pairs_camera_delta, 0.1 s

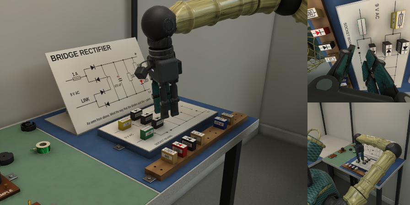R 34 15 888, 9 90 42, -40 -35 85, 29. Camera 410, 2 -93 -36

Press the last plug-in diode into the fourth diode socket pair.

position x=+16 y=+6 z=-17 rotation rx=-2.4 ry=+11.5 rz=+11.7
